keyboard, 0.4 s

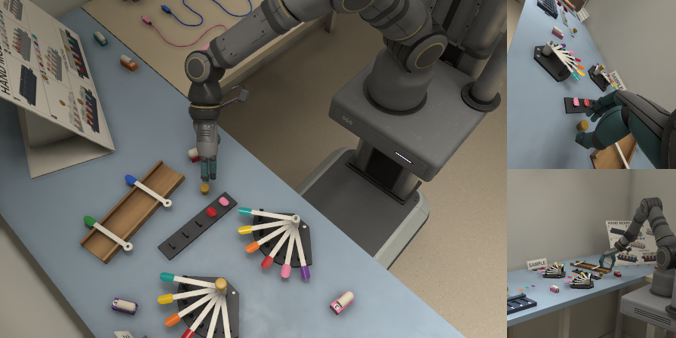R -79 855 547, 0 100 -5, -6 -5 -100, 31, tips 12 17 104, 17 61 105, 3 61 105. Base. Camera 1717, 1 84 54, 100 -1 0

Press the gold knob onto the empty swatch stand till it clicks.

> a12 s11 e3 x1
